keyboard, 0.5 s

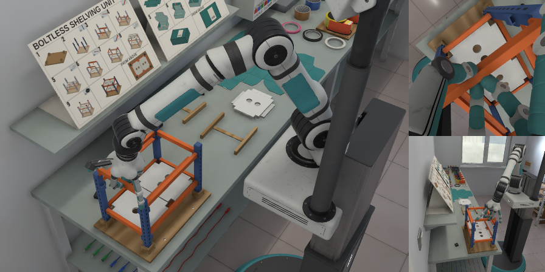R -226 1114 950, -17 97 16, 56 -4 83, 7, tips 0 -13 146, 100 -33 140, 6 9 146, -6 9 146, -90 -29 145. Base. Camera 1417, 1 70 72, 100 -1 0

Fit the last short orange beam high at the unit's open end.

> f13 s1 z5
